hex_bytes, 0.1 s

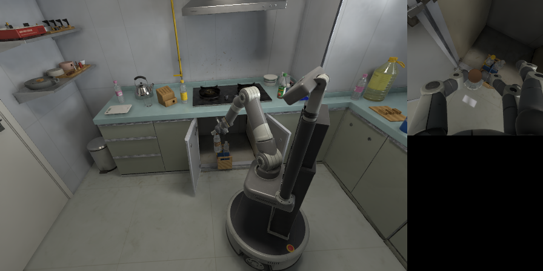R 66 995 1407, -28 77 58, 88 -4 48, 23, tips 0 -25 175, 30 95 176, 0 21 178, -30 99 175. Base. Camera 1605, -3 59 81, 100 6 0

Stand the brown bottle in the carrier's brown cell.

7EB8BA92B7B885D841F2C800800800800800800800800800800800800800800800
